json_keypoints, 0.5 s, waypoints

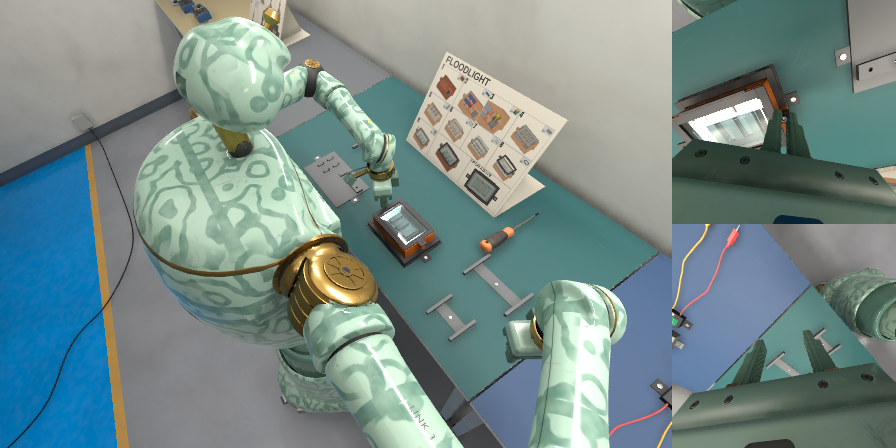R 307 -428 190, 0 0 -100, -84 54 0, 52. L 360 88 70, 1 0 -100, 53 85 0, 8. Base. Camera 36 -443 855, 17 57 -81, 84 -51 -18
{"right": {"points": [306.2, -428.8, 310.0, 337.1, -447.6, 190.1, 276.5, -408.9, 190.0]}, "left": {"points": [359.1, 88.3, 190.3, 367.2, 100.2, 70.3, 352.3, 76.5, 70.3]}, "base": [0.0, 0.0, 0.000]}

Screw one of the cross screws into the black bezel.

{"right": {"points": [306.2, -428.2, 310.0, 337.0, -447.1, 190.0, 276.5, -408.3, 189.9]}, "left": {"points": [359.9, 88.4, 190.7, 373.6, 86.5, 70.8, 348.5, 90.4, 70.6]}, "base": [0.2, -0.5, 0.001]}
